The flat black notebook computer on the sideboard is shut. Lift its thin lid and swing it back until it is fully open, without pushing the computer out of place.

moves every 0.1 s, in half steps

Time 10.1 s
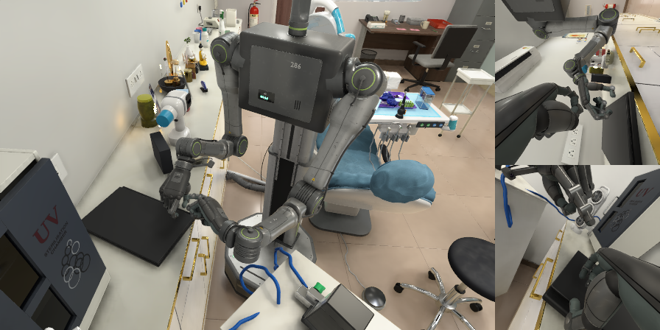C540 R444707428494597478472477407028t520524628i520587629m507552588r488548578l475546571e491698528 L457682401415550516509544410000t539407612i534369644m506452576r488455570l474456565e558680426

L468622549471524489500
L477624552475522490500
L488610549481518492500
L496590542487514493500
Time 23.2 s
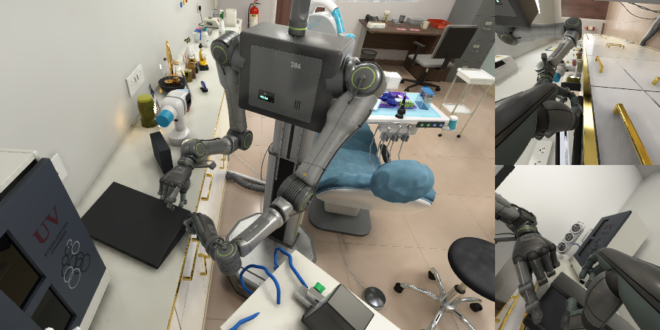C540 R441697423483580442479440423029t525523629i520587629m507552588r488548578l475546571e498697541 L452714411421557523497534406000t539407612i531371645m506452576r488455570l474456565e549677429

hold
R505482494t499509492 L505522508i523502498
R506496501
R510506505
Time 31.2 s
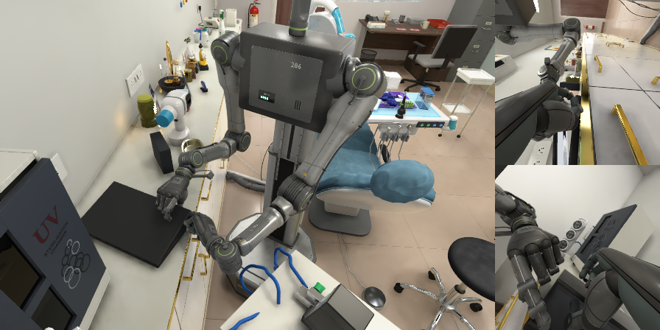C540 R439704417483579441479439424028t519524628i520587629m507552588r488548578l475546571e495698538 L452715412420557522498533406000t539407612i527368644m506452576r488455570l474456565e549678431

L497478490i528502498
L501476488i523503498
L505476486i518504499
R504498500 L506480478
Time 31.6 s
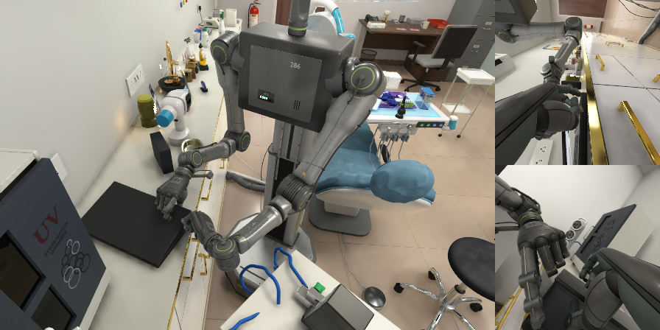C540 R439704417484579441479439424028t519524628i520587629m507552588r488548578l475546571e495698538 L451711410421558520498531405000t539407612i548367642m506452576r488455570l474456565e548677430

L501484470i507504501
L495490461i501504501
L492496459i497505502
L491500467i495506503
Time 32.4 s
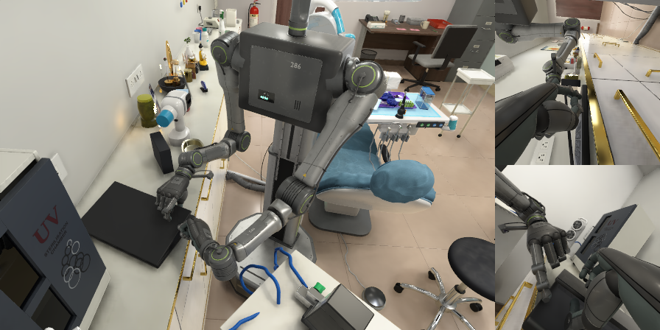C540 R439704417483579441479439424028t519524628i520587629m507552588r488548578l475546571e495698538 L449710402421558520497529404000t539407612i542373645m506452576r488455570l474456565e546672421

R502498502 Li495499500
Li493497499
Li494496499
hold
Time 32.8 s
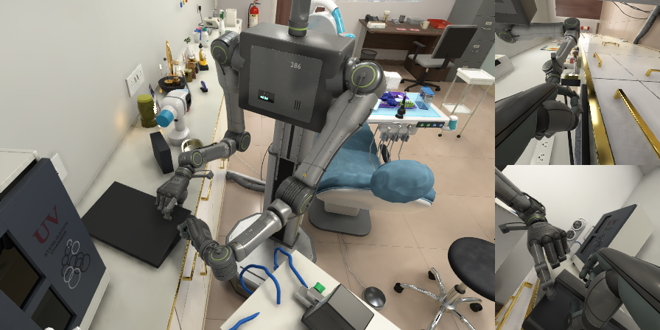C540 R439704417484579441479439424028t519524628i520587629m507552588r488548578l475546571e495698538 L449710402421558520497528404000t539407612i535370644m506452576r488455570l474456565e546672421

hold
L504500502
hold
hold
R504494504 L502506502
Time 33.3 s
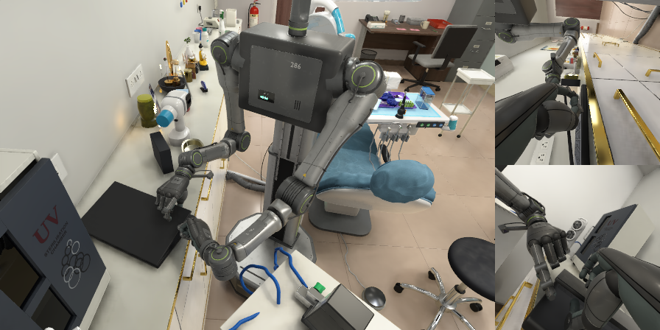C540 R439704417483579441479439424028t519524628i520587629m507552588r488548578l475546571e495698538 L449710402421558520497528404000t539407612i534369644m506452576r488455570l474456565e546672421

R503492506 L500514502
R503490506 L500522502
R504490504 L502524502
R502488502 L502524502
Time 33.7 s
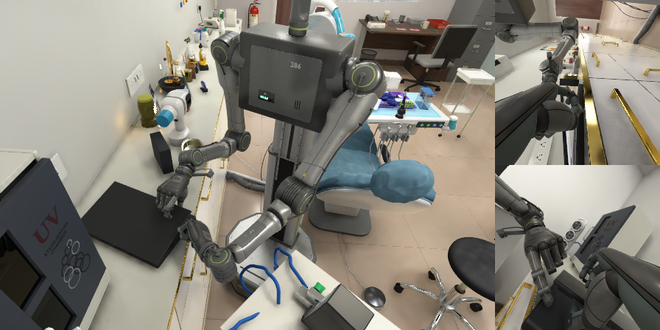C540 R439702418483579441479439424028t519524628i520587629m507552588r488548578l475546571e495698539 L449713402421558520497529404000t539407612i532367644m506452576r488455570l474456565e546671420

R502486502 L504526502
R500484500 L502528502i503503501
R500480502 L502528502i504504502
R502476502 L501522506i508506503
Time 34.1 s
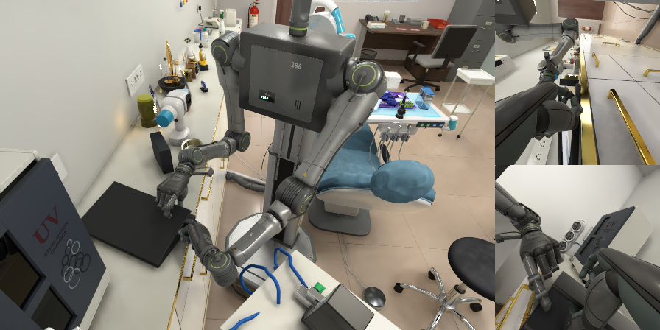C540 R439701418483579441479439424030t519522629i520587629m507552588r488548578l475546571e495698538 L449716402421557522496531405000t539407612i526362641m506452576r488455570l474456565e545670419

R503470506t500502499 L505518512i511508503
R505466510498500500500 L506514521
R509462515t500505496 L510514527i513511504
R511458517498500502500t500507495 L511514531i514511504
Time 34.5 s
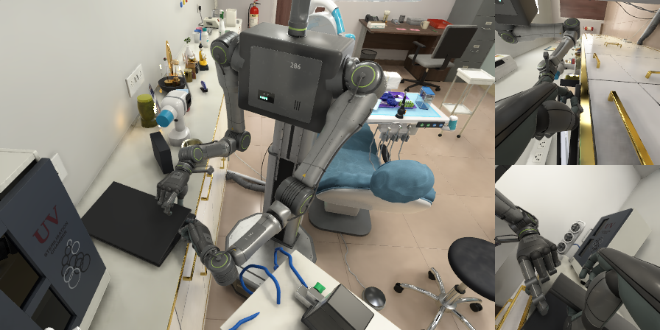C540 R439699419483578440479438425034t519517632i520587629m507552588r488548578l475546571e495698539 L449716404421557523496533406000t539407612i526364642m506452576r488455570l474456565e546671420

R512452519498500502500t500510493 L513514535i515511504
R513448517498500500500t500511492 L515514535i516512504
R513444515498500500500t501512491 L515516533i516513504
R509438507498500500500t501512490 L513518529i516513504
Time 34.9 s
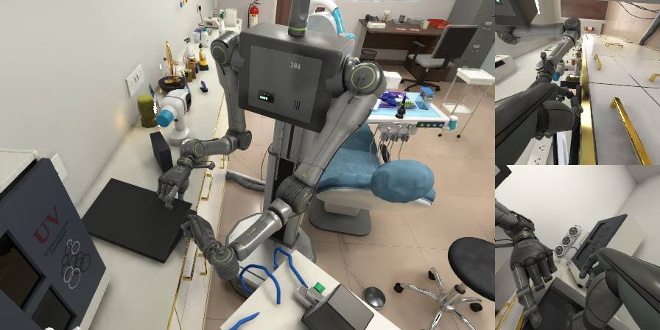C540 R440694421483576438480436426033t519519632i520587629m507552588r488548578l475546571e496697541 L450715408421557523496533406000t539407612i527366643m506452576r488455570l474456565e547675425

R508436499498500500500 L512518525i517513504
R505430488498502500500t502511489 L510520521i517514504
R504426482496502500500t502511489 L509520517i518514504
R502422472496504500500 Li519513504
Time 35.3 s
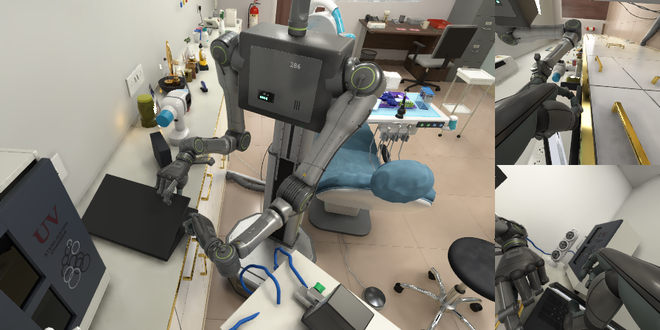C540 R440687420482575436480433428029t520523629i520587629m507552588r488548578l475546571e495698539 L451715410421556523496534406000t539407612i527368644m506452576r488455570l474456565e548677428

R503420464496504502500t502509491 Li520513504
R502420456494506501500t502508492 L505520508i520514503
R500424454494506501500t503508492 Li521513502
R501438462 Li522512502
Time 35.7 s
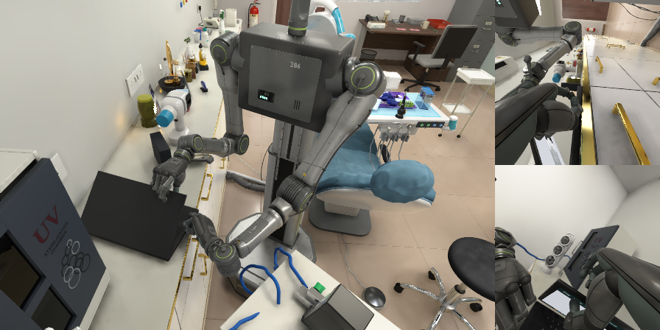C540 R438678414479571433480430431027t520524627i520587629m507552588r488548578l475546571e493698532 L452715411421556524496535406000t539407612i529369644m506452576r488455570l474456565e549677428

Li522513502
R507468487t504507493
R509474493t505507493
hold
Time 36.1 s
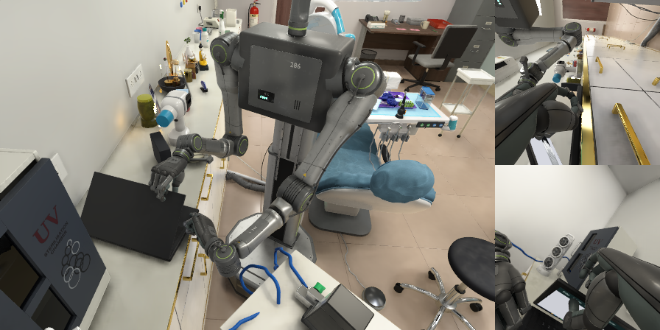C540 R438676413479571433480430432028t522524627i520587629m507552588r488548578l475546571e492698529 L452715411421556524496535406000t539407612i529369644m506452576r488455570l474456565e549677428

Li520513503
R505474488498502498500
R498466482496504500500
R493458469494506499500
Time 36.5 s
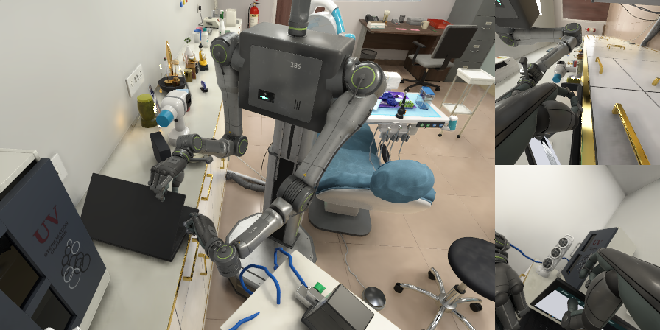C540 R438675412479570432480429433028t524524627i520587629m507552588r488548578l475546571e492698528 L452715411421556524496535406000t539407612i530369645m506452576r488455570l474456565e549676428

R489448461494506501500
R488442451492504501500 L501524508i520513502
R487436443490504501500t501507494 L501524510
R486436436490504501500
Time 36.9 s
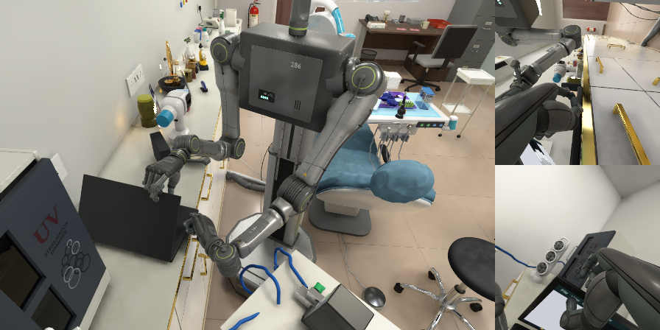C540 R435669405477567429480426436029t526523628i520587629m507552588r488548578l475546571e488697522 L452715411421556524496535406000t539407612i529371645m506452576r488455570l474456565e549676428

R484438430488504503500 L501524512i520511501
R482444426488504503500t499509493
R479452420488504503500t498509493 L501526512i520509501
R477458418488504503500 L503526512i521507501
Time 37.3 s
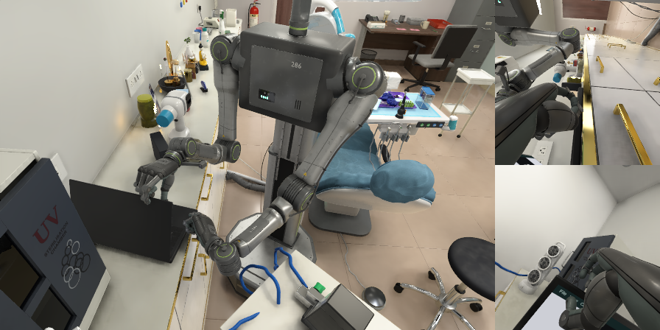C540 R433662396475563427480422440029t527523627i520587629m507552588r488548578l475546571e483695513 L452714411421556524496535406000t539407612i529374645m506452576r488455570l474456565e548677428

R475466416488504503500t497509494 L503526512i521506501
R475472414488504503500t497508495 L503526512i522505500
R475480414490502503500t497507496
R474486413490502503500t497505497 Li522504499
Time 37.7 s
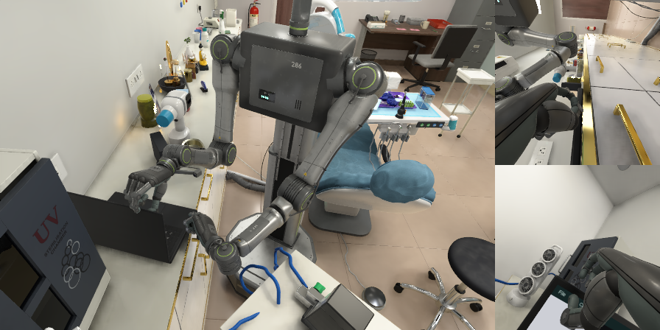C540 R429658382473558423481418446024t526527624i520587629m507552588r488548578l475546571e478693504 L452714412420556523497535406000t539407612i528373645m506452576r488455570l474456565e548677429

R473494415492502503500t497504498 Li522504500
R473500415492502503500t496503499 Li523503500
R473508417492502503500t496502500 Li523503500
R475514423494502503500t497501501 Li523503499
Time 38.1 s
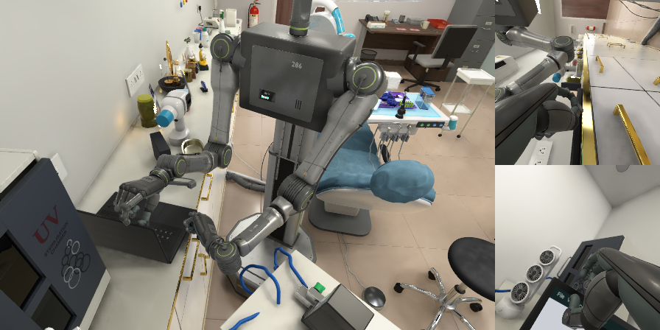C540 R426658371472554421482416450023t523528623i520587629m507552588r488548578l475546571e474690497 L452715412420556523497534406000t539407612i528371645m506452576r488455570l474456565e548677429

R474518429494502503500t496500502 Li523503499
R477520438t496499502
R479522446496502502500t495498503 Li523503499
R480522454t495497504 Li523502499
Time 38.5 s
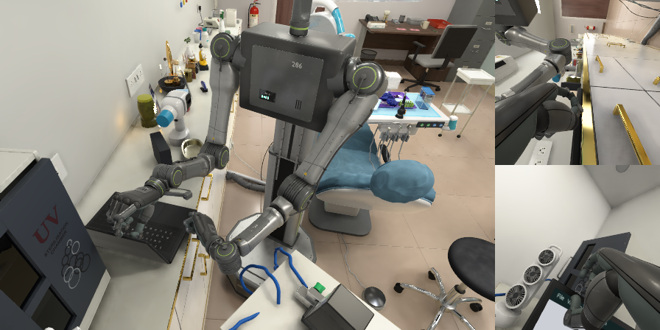C540 R424659363471551419482414452024t521528624i520587629m507552588r488548578l475546571e471688492 L452715412420556523497534406000t539407612i528371645m506452576r488455570l474456565e548677429

R481520462498500502500t495497504 Li523502498
R484518473t495496505
Rt495496505 Li523501498
R487516485t495496505
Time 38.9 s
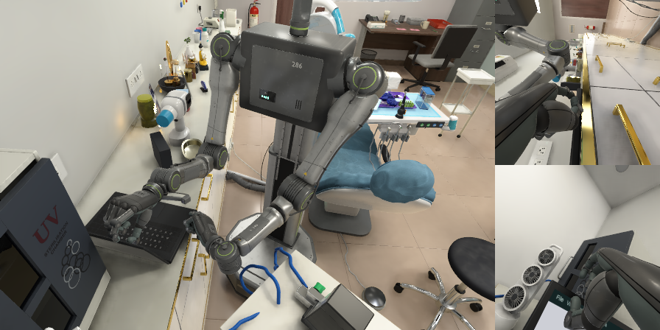C540 R423660360471551419482414453025t520526625i520587629m507552588r488548578l475546571e469686490 L452715412420556523497534406000t539407612i529369644m506452576r488455570l474456565e548677429

Rt495496506 Li523504500
Rt496495506
Rt496495506 Li523503499
R491516491t496494507 Li523503499
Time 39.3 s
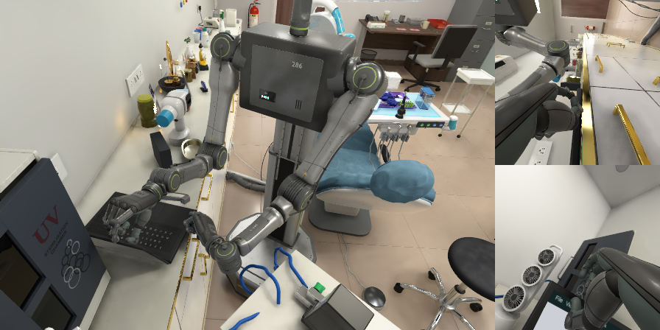C540 R423659360471550419482414453026t519526626i520587629m507552588r488548578l475546571e469686489 L452715412420556523497534406000t539407612i529369644m506452576r488455570l474456565e548677429

R494514497502498502500
R502510504504494500500t496494507
R516506505506486501500
R534502503506480501500t497493505 Li523504500
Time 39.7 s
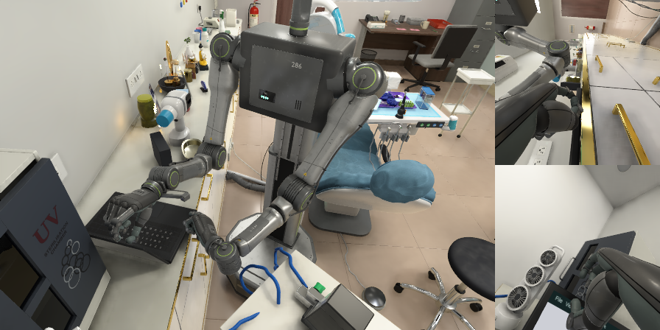C540 R424659361474552419484415450027t516524631i520587629m507552588r488548578l475546571e468687490 L452715412420556523497534406000t539407612i529367643m506452576r488455570l474456565e548677429

R555496493506476501500
R574492482504474498500t502495502 Li523506501
R585490471504472498500
R583496465504472498500t504500499
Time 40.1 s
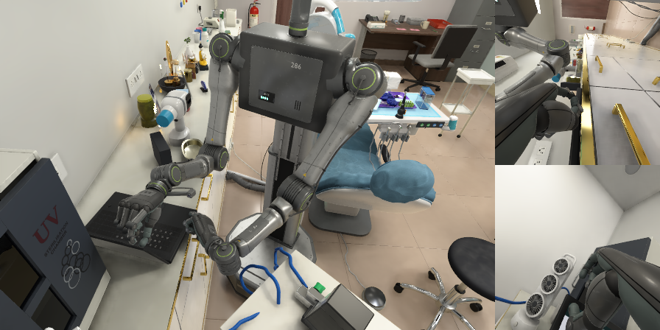C540 R436658357486554417491416446033t516518633i520587629m507552588r488548578l475546571e470686488 L452715412421556523497534406000t539407612i529367644m506452576r488455570l474456565e549677430

R562506459504478500500t504502498 Li523505499
R538514453t504503497
R510520451t503503497 Li523504499
R494518459t500503497 Li522507500
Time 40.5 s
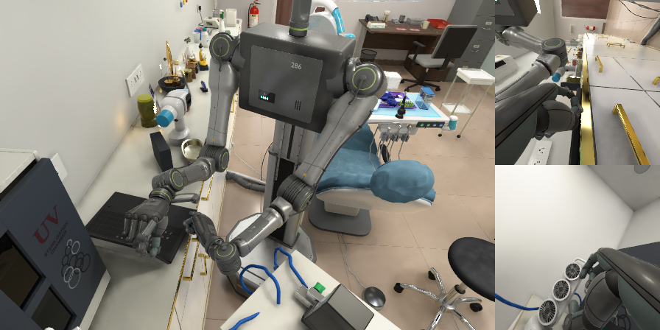C540 R442660350492556417495417445030t520522629i520587629m507552588r488548578l475546571e472684483 L452715412421556523497534406000t539407612i529366643m506452576r488455570l474456565e549677430

R478510478500502500500 Li522508501
R470504495500508500500 Li522509501
R465502507500512500500 Li522509502
R461500511500512500500t498501500
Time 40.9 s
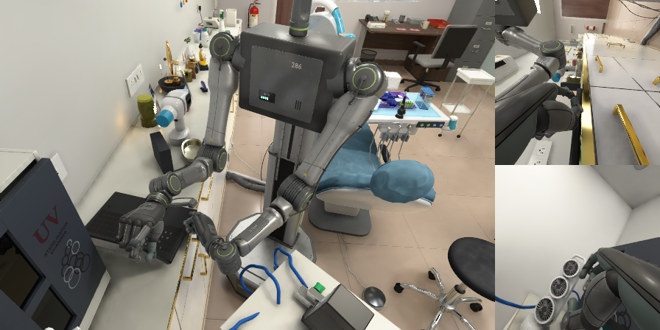C540 R438661348489556418492417445028t524523628i520587629m507552588r488548578l475546571e470682482 L452715412420556523497534406000t539407612i529368644m506452576r488455570l474456565e549678430

R457502512500512500500t495501500 Li522509501
R451502514500510502500t493501500
R453502514500510502500t492501500
R455500514500510504500t491501499
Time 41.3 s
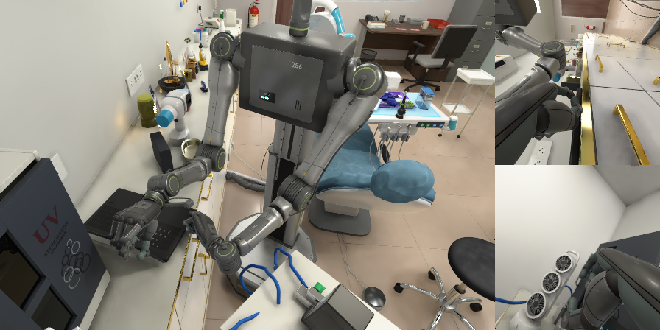C540 R432661349483556419487417446028t523524628i520587629m507552588r488548578l475546571e468683482 L451715412420556523497534406000t539407612i529367643m506452576r488455570l474456565e549678430

R461500513500508504500t491501499 Li522509502
R467500511500506504500t491501499
R477500510t491501500 Li521510502
hold
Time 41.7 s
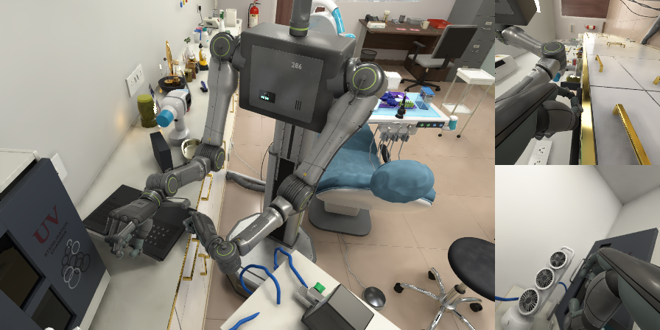C540 R428661351479555419485417447028t520524628i520587629m507552588r488548578l475546571e467683483 L451715412420556522498534406000t539407612i529367644m506452576r488455570l474456565e548678430

R490500505
Rt493501499 Li521511502
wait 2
R500500504
R507498507 Li521512502
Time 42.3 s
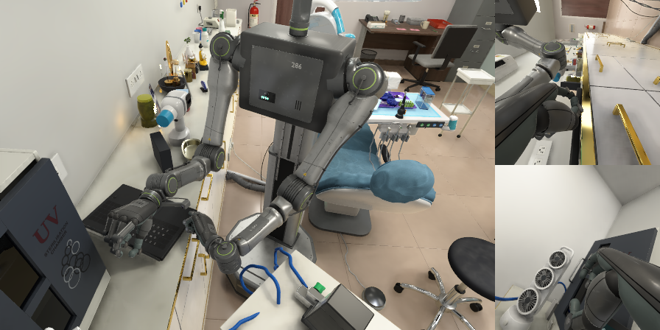C540 R428661351479555419485417447028t519524628i520587629m507552588r488548578l475546571e467683483 L451715412420556522498534406000t539407612i529367644m506452576r488455570l474456565e548678431

R515494515502494502500
R517488530
R514484543500496502500t497501500
R506486551498498502500t499500500 Li520513502
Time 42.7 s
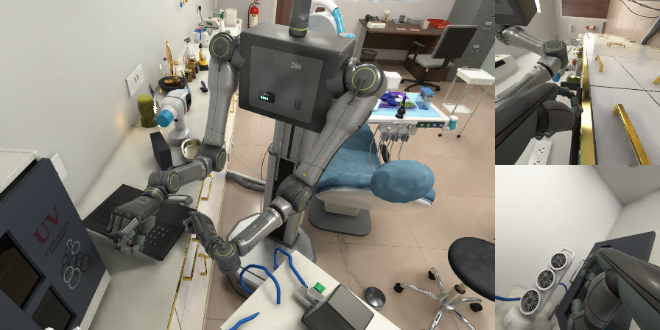C540 R430660354480555419486417446027t515525627i520587629m507552588r488548578l475546571e469684485 L451715412420556523497534406000t539407612i529367644m506452576r488455570l474456565e548678430

R487494551498504502500 Li520514502
R468504543498508500500t504499500
R455512530498512500500t505499500 L506522505
R452516520498512502500 L508522505i520514503
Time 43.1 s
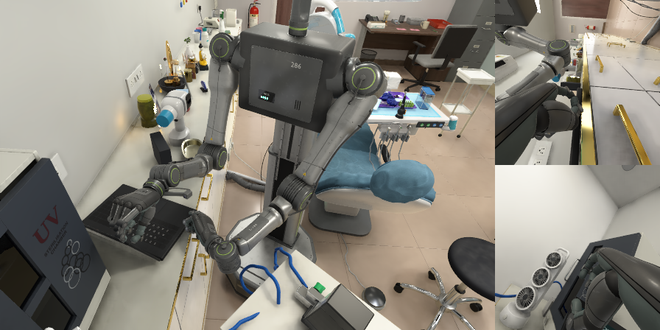C540 R426659361477554419485416448027t517525628i520587629m507552588r488548578l475546571e469687490 L451715413420556523497534406000t539407612i529368643m506452576r488455570l474456565e548678430

R459518504496510502500
R469516491496508502500 L507520507
R478516480t500499501
R479520470498504502500t498499502 L507522507i520513503
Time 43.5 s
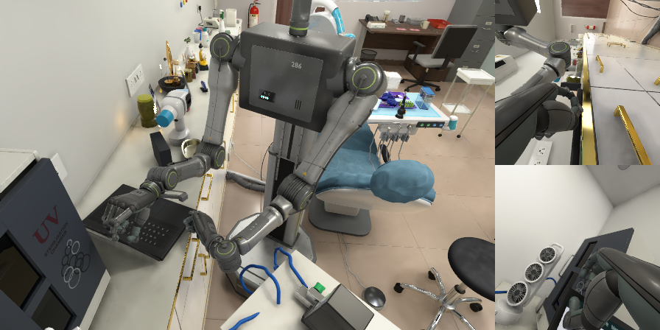C540 R421661362473552419483415451026t522525625i520587629m507552588r488548578l475546571e467687491 L452715413420556522497534406000t539407612i528371645m506452576r488455570l474456565e549678431

R479522464t497498503
R479524462498500502500t496498503
R483520470498500502500t495498504 L504528500i521507501
hold
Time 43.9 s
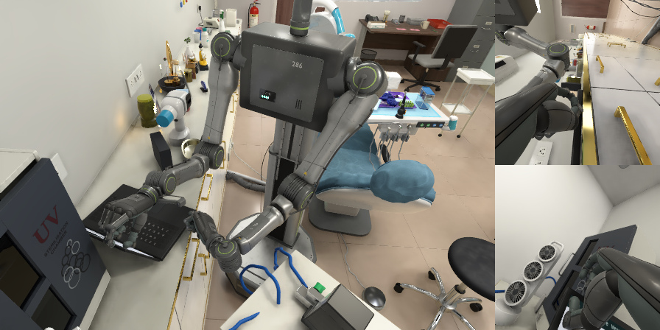C540 R420663358472552419482415451026t522525625i520587629m507552588r488548578l475546571e465686489 L452714413420556523497534406000t539407612i528372646m506452576r488455570l474456565e549678430

R491510487t494497504 Li521507501
Rt493497505
hold
R491510489t493497505 Li522508500
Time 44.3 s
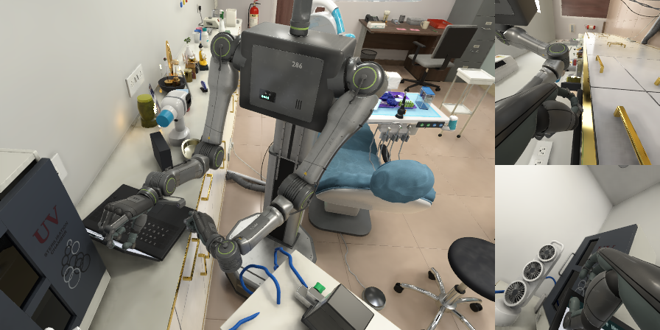C540 R420663358472552419482414451027t521525626i520587629m507552588r488548578l475546571e465685489 L452715413420556522498534406000t539407612i528371646m506452576r488455570l474456565e549678431

R489512487t493496506 Li522507500
R487514483t493496506
R486518479498498504500t493496506 Li522505499
R484518477
